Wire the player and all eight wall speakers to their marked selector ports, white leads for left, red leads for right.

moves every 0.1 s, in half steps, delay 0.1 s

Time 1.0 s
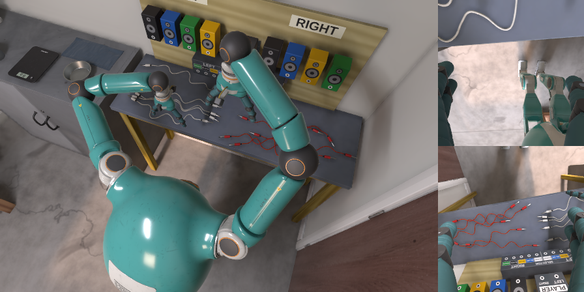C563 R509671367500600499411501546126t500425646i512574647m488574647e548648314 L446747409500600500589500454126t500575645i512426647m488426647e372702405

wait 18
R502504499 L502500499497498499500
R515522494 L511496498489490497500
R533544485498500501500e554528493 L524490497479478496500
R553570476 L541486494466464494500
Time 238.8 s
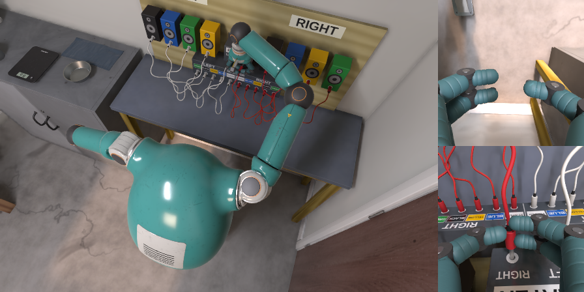C563 R522721450507598517406501535004t500487630i512506631m488510632e564676382 L406861400500600500406500535026t500522630i512479631m488479631e350754389

hold
hold
R501500506
R504500511
R507500519
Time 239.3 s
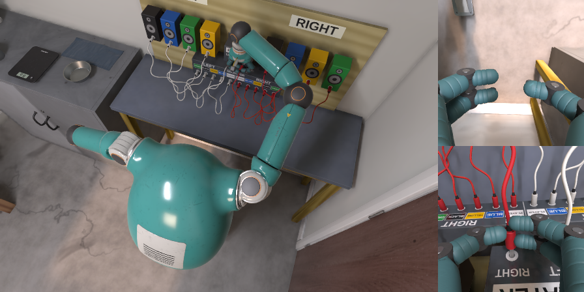C563 R523721451507598517406501535004t500487630i512506631m488510632e564676383 L406861400500600500406500535026t500522630i512479631m488479631e350754389

R511500526
R512500528t500512492i500489494m500489493
R510500529t500514491i500488493m500488492
R510502524t500515490i500487492m500486492
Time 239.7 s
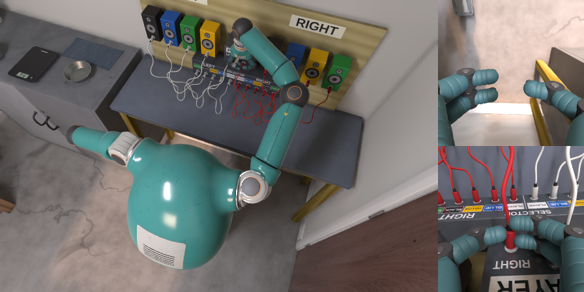C563 R524721456507598516406501535004t500487630i512506631m488510632e562677385 L406861399500600500406500535026t500522630i512479631m488479631e350754389

R508500518
R506500515
R506502510
R504502507
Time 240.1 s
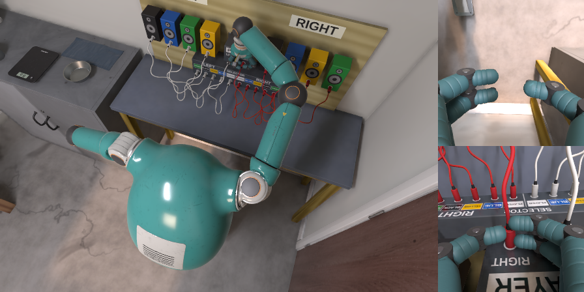C563 R524721456507598516406501535004t500487630i512506631m488510632e560678386 L406861399500600500406500535026t500522630i512479631m488479631e350754389

R502502503
R501502502
hold
hold
Rt500513492i500490494m500489493
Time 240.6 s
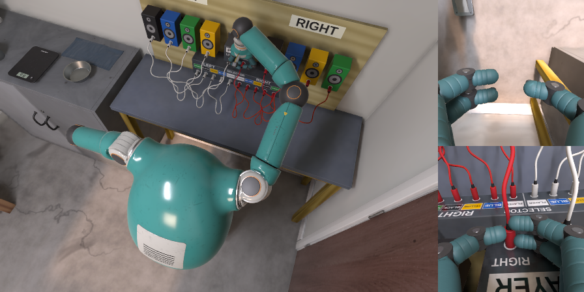C563 R524721456507598517406501535004t500487630i512506631m488510632e561678385 L406861400500600500406500535026t500522630i512479631m488479631e350754389

R503502501t500505495i500500497m500497496
Rt500495500i500510499m500507498
R500500500t500491500m500510499
R499494498t500490501i500513500m500512500
R498490497i500510501m500508501
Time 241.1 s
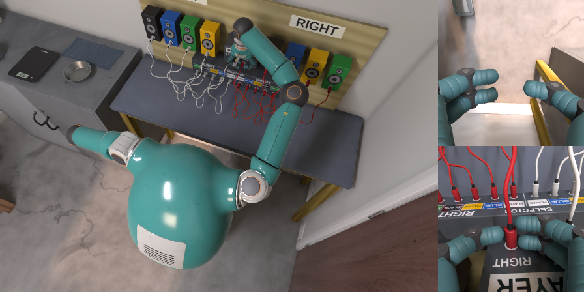C563 R524721456507598517406501535016t500482630i512513630m488516630e561678385 L406861400500600500406500535026t500522630i512479631m488479631e350754389

R497482490t500498500i500506501m500503500e498486492
R493476481e498480489
R490470464e508476482
R487468450
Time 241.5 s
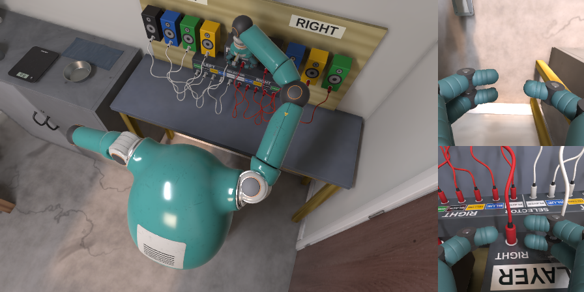C563 R523717453507598517406501535027t500478630i512521631m488522630e561675383 L406861400500600500406500535026t500522630i512479631m488479631e349754389

R483470429
R479474410
R479476394e538470450
R478480385500500500500e536470446
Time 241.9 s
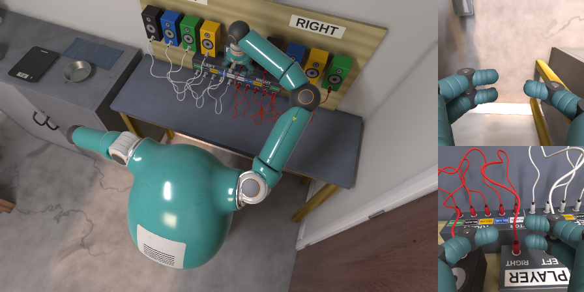C563 R519710436507598517406501535026t500478630i512521631m488521630e567670376 L406861400500600500406500535026t500522630i512479631m488479631e349754389

R478484381e534474447
R482490383e529478450
R482492392e522478454
R485496404498500501500
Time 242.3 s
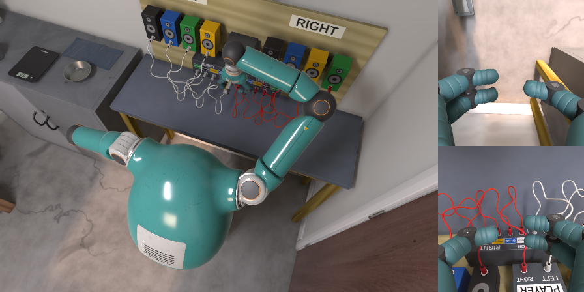C563 R515707411507598518406500535026t500478630i512521631m488521630e574664365 L406861400500600500406500535026t500522630i512479631m488479631e349754389

R487496424
R491500445
R494500466
R497500483
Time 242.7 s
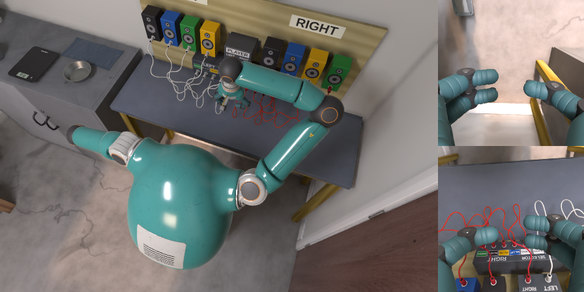C563 R512707395507598518406500535026t500478630i512521631m488521630e577661358 L406861400500600500406500535026t500522630i512479631m488479631e349754389

R500500493500500500500
R501500497
hold
hold
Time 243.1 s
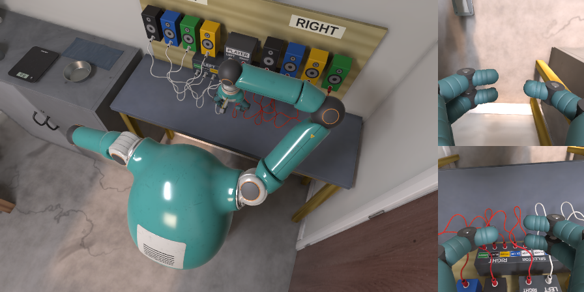C563 R512706394507598518406500535026t500478630i512521631m488521630e577661357 L406861400500600500406500535026t500522630i512479631m488479631e349754389

hold
hold
hold
hold
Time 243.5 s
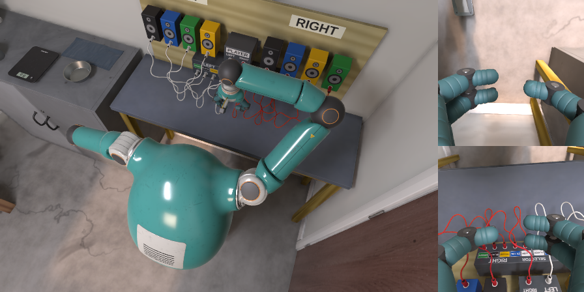C563 R512706394507598518406500535026t500478630i512521631m488521630e577661357 L406861400500600500406500535026t500522630i512479631m488479631e349754389

hold
hold
hold
hold
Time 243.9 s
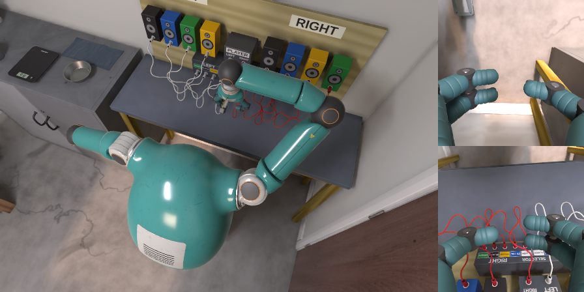C563 R512706394507598518406500535026t500478630i512521631m488521630e577661357 L406861400500600500406500535026t500522630i512479631m488479631e349754389

done
